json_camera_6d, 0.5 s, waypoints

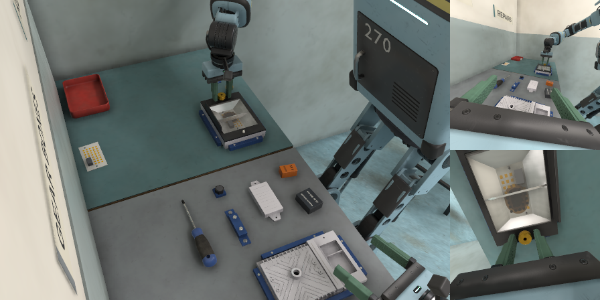R -10 -172 1299, -2 69 72, -91 28 -29, 35. L 251 198 772, -65 -51 57, 76 -34 56, 110. Base. Camera 873, 2 -69 -72
{"right": {"position": [-0.010, -0.172, 1.299], "rotation": [0.404, 0.666, -0.627, -0.915, 0.277, -0.295], "gripper": 0.035}, "left": {"position": [0.251, 0.198, 0.772], "rotation": [0.096, -0.791, -0.604, 0.756, -0.336, 0.561], "gripper": 0.110}, "base": [0.000, 0.000, 0.000]}

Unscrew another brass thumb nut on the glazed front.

{"right": {"position": [-0.010, -0.172, 1.299], "rotation": [0.782, 0.461, -0.419, -0.623, 0.555, -0.551], "gripper": 0.000}, "left": {"position": [0.251, 0.199, 0.772], "rotation": [0.097, -0.791, -0.604, 0.756, -0.336, 0.562], "gripper": 0.110}, "base": [0.000, 0.000, 0.000]}
